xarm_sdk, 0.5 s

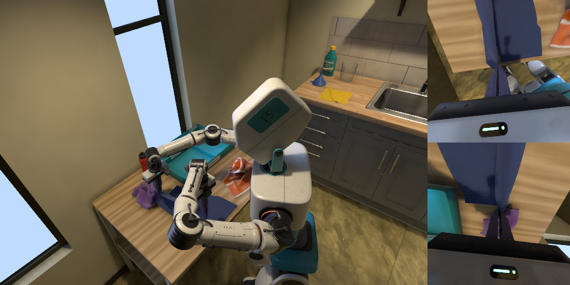R 646 -94 109, 12 -6 -99, 50 87 1, 5. L 350 56 194, 0 0 -100, -50 -87 0, 3. Base. Camera 97 738 1132, 20 -76 -62, -98 -20 -7
right.set_servo_cartesian([645.8, -94.5, 108.8, 179.3, 7.9, 150.1])
right.set_gripper_position(33)
left.set_servo_cartesian([349.6, 56.3, 194.5, 180.0, -0.1, -29.8])
left.set_gripper_position(19)
base.move(0.0, 0.0, 0.0)

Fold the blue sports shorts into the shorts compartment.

right.set_servo_cartesian([626.7, -123.6, 107.4, 174.1, 6.2, 150.4])
right.set_gripper_position(0)
left.set_servo_cartesian([314.0, -6.7, 184.7, 179.8, 0.2, -29.2])
left.set_gripper_position(35)
